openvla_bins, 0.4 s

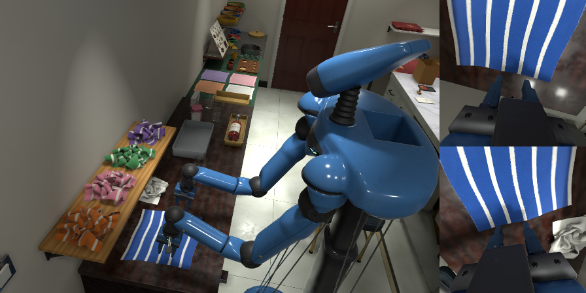R -181 286 1606, -22 78 58, -96 -28 0, 44. L -221 436 1385, -22 78 58, 96 28 -1, 44. Base. Camera 1247, 7 -82 -57

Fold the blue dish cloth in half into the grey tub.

97 137 143 125 136 116 119 100 138 141 124 137 114 119 128 128 128
